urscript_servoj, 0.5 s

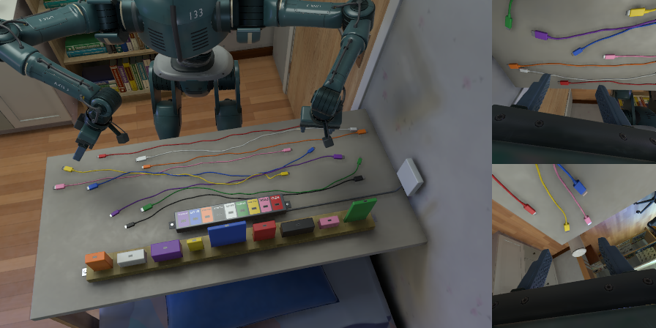R joints 114 41 -121 117 83 -100 -10, 418 -279 142, 10 -57 -82, 98 -10 19, 73. L joints 125 72 -130 103 103 -99 20, 358 417 139, -31 7 -95, -12 -99 -4, 71. Torso joints 410. Base. Camera 1057 194 1052, -53 1 -85, 1 100 0
servoj([1.9857, 0.7096, -2.1076, 2.0380, 1.4446, -1.7476, -0.1760]) # right
rq_move(85) # right
servoj([2.1849, 1.2553, -2.2761, 1.8014, 1.7974, -1.7328, 0.3517]) # left
rq_move(90) # left
set_torso([0.410])
set_base([0.000, 0.000, 0.0000])

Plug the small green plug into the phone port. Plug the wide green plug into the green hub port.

servoj([1.8344, 0.3060, -2.0885, 1.6768, 1.4008, -1.7090, -0.3761]) # right
rq_move(201) # right
servoj([1.9048, 1.1008, -2.2588, 1.2671, 1.7287, -1.7883, -0.1368]) # left
rq_move(201) # left
set_torso([0.409])
set_base([0.000, 0.000, 0.0001])
